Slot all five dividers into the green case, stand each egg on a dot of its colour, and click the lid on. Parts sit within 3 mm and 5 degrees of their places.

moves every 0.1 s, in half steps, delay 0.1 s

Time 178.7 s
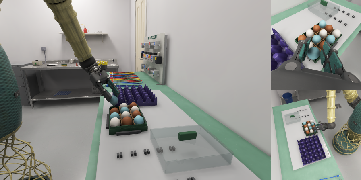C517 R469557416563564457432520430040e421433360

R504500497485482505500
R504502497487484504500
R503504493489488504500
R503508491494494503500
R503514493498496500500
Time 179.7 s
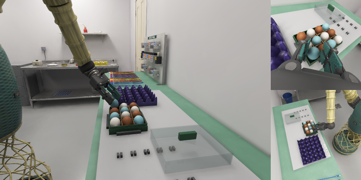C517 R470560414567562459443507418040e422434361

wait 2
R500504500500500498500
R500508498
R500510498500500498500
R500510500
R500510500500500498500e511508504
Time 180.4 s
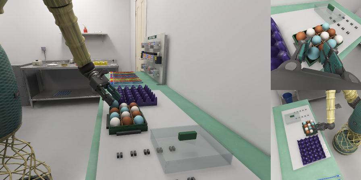C517 R470562413568561458443508418040e423434362

R500510502
R500512500
R498512500
R498510500
R498510500
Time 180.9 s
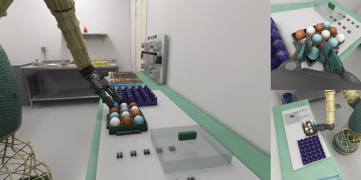C517 R471565413568560458443508418040e425436364

R500510500
R500510502
R500500500
hold
hold
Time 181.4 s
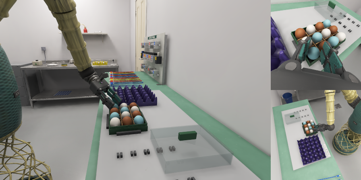C517 R470566413568560458443508418040e425437366

hold
hold
hold
hold
R498498498
hold
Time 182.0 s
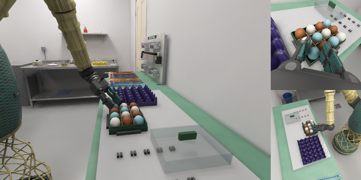C517 R471566413568560458443508418040e425437365

hold
hold
R500500498500500500510
hold
hold
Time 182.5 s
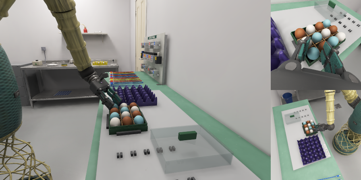C517 R470566413568560459443509418050e425437365

hold
hold
hold
R500478500
R502454498500504502500
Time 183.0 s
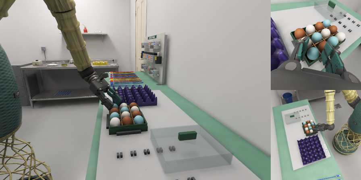C517 R470566413568560459443508418050e425437365

R515442483505522505500e480480455
R533444466512542512500e496496440
R558462447517560517500e513514431
R572480433521570517500e527530432
R577494426525574514500e535542431
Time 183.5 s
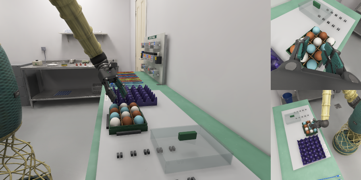C517 R479553404544571445417509444050e423434352

R576498424526574510500e535546431
R577500426526572508500e533548433
R577500426527572504500e529548434
R577502428528572499500e523548435
R577502428528572495500e518546436
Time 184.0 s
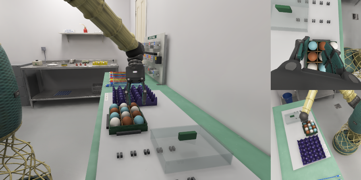C517 R498553386503586449400507506050e432447333

R577500428527570491500e514544437
R579500430524570488500e508540440
R579500428524570484500e504538442
R579502430523570482500e501532445
R576502432519568479500e498528452
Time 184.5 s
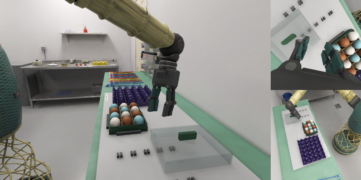C517 R522553364485597482432503574050e435459316

R572504437514564477500
R562506447513554480500
R548508459509542482500
R530512475504530487500
R516512487500518490500
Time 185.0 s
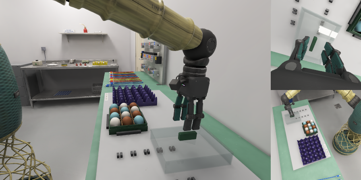C517 R539556349497600500478499598050e435465307

R508508497499508494500
hold
hold
hold
hold
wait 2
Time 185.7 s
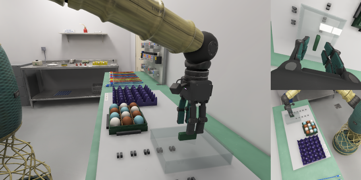C517 R541557348500600500484500599050e435465306

R498498502
hold
R498498502
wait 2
R498514502500500500482
R498530502
R500536502500498500500e509518494
R500534502
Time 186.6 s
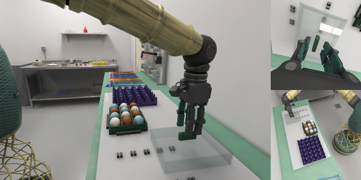C517 R541560349500600500484500599033e435466307

R498530500
R498524500
R498512500
hold
hold
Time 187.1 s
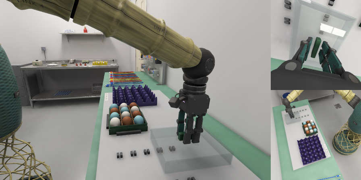C517 R541568349500600500483500599032e437469306

R498498502500500500468
hold
hold
hold
hold
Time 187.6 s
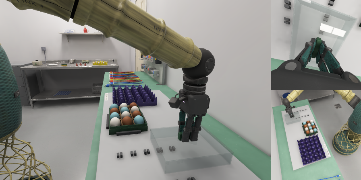C517 R541568349500600500483500599013e437469306

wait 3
R498478500
R498454502500498498500
R490430512500480498500
R475420522500462498500e475474484
R458432538498452498500e470474479
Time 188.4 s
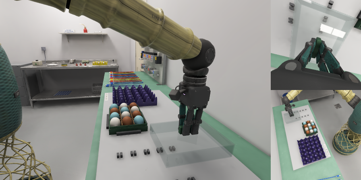C517 R540559349501600500477500597013e435465305

R442450551498448498500e470474479
R433470560500448500500
R430482565500448500500
R428492565500446498500
R428498565500446498500e484496480
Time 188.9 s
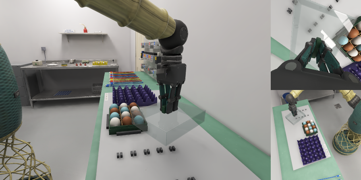C517 R525548363503600499434502575013e427459300

R426498567502448500500
R428498565502448500500
R428498565502448500500
R426498567502448500500e495500493
R428498567502448500500e499504494
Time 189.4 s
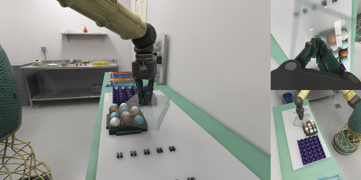C517 R505548380505600501406504534013e423456297

R432500562502448500500e501504496
R437500557502452500500e502502500
R446500550502462500500
R465510532502476500500
R482524515502486500500
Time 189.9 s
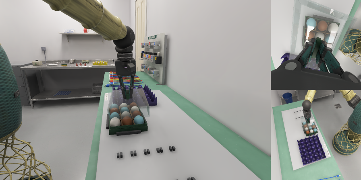C517 R487548396505600505401506489013e423456297

R493530505
R498528502
R500516502
hold
hold
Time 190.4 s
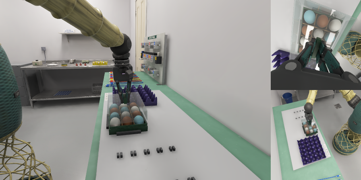C517 R485554398505600506402506483013e425458298

hold
hold
R498498500
R498502498
R497506496
R497508496
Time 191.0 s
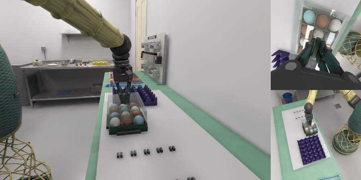C517 R485555398505600506402506483013e425458298

R497510496
R498510498500498500500
R500508500e506510497
R500506502
R501504504
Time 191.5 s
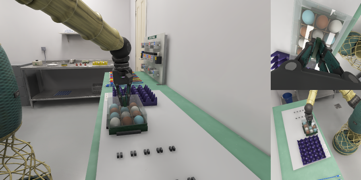C517 R485557398505600506402506482013e425460297

hold
R501498506
R503498506
R503500506
R503502506498500502500
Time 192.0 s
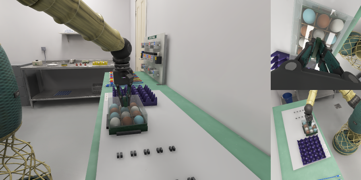C517 R485558399505600506402506482013e426460298

R503502506496500503500
R503504506494500503500
R501506506494500503500
R501506504496502503500
R500504502498500502500
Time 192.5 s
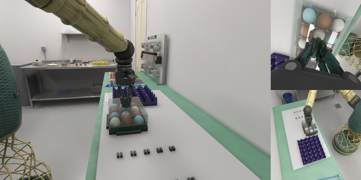C517 R486560399501600501402502482013e429459303

R500504500498500502500
hold
R498500500
hold
hold
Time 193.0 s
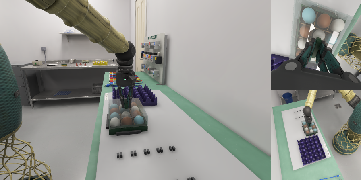C517 R486561399500600500402500482013e430459304

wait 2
R498504500
R498512500
R500516500
R500520500
R500526500
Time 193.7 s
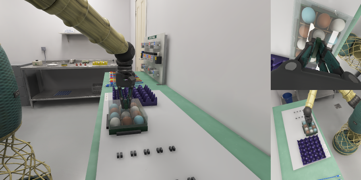C517 R486561399500600500402500482013e430459304

R500532500
hold
hold
R498522500
R498512500e503512493
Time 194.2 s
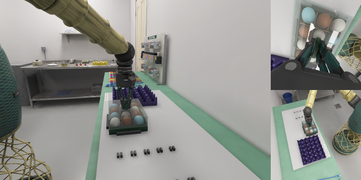C517 R486562399501600500402501482013e430459305

R498504500e503508493
R498496502
R498494502
hold
hold
R498498500500500500500
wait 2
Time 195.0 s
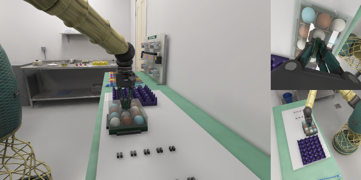C517 R486562399501600500402501482013e430459304

hold
R498498500500500500527
hold
hold
hold
R500492502
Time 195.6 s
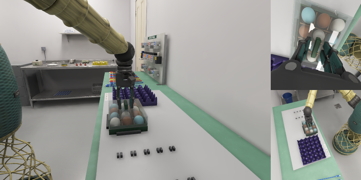C517 R486561399501600500402501482040e430459304

R500472502500500502500
R498446502
R496424503e478482490
R488414502500500500500e473478486
R476412500e469474483
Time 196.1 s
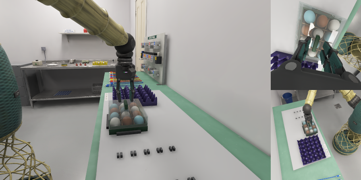C517 R486551400500600500402500482041e427456303

R464418500
R456434501
R456450501
R465466500
R478478500
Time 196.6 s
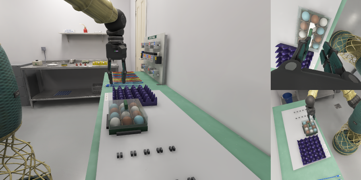C517 R476531400500600500402500482040e418449298

hold
hold
hold
hold
hold
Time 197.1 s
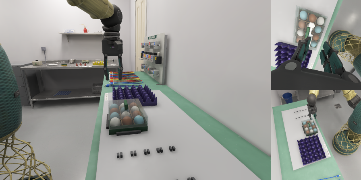C517 R473529399500600500402500482040e416448298

hold
hold
hold
hold
hold
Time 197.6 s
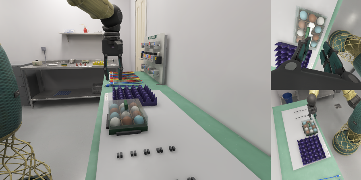C517 R473529399500600500402500482040e416448298

hold
hold
hold
hold
hold
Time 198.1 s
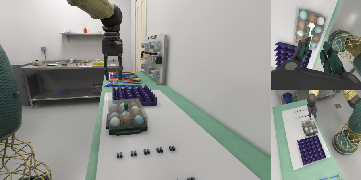C517 R473529399500600500402500482040e416448298

done
